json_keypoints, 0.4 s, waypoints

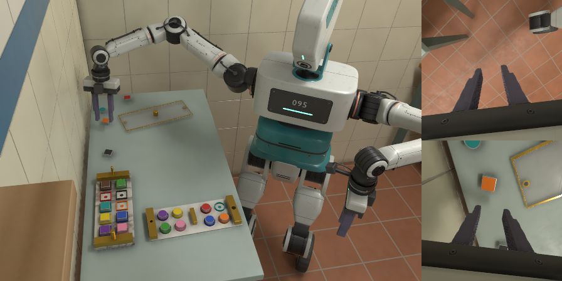R 198 -734 62, 17 4 -98, -23 97 0, 44. L 449 210 113, 0 0 -100, -100 3 0, 38. Base. Camera 1256 33 1014, -73 -22 -64, -32 94 5
{"right": {"points": [177.6, -738.4, 179.7, 205.7, -764.8, 61.6, 191.0, -702.6, 61.6]}, "left": {"points": [449.7, 210.4, 233.3, 420.5, 211.0, 113.4, 478.4, 209.2, 113.2]}, "base": [0.0, 0.0, 0.000]}

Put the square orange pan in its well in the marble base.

{"right": {"points": [137.5, -761.9, 170.3, 164.3, -789.2, 52.1, 151.6, -726.6, 52.1]}}
